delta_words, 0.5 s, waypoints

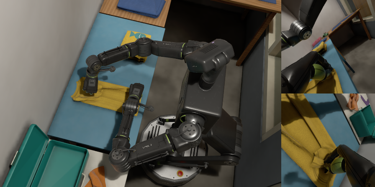R -176 1420 762, -18 92 36, -1 36 -93, 0, tips 15 41 124, 21 50 126, 6 51 126, -12 47 122, -28 50 109. L 94 1427 750, 8 93 37, -21 38 -90, 0, tips 14 -43 123, 22 -48 125, 2 -51 126, -12 -47 122, -28 -49 109. Base. Camera 2234, 6 89 46, 100 -7 0

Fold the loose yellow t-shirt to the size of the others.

R up 1 away 1 open 37t500480501i499522499m498520500r500523500l500524500 L right 0 open 32t501521501i499478501m503482499r500477500l500477500 B500500500
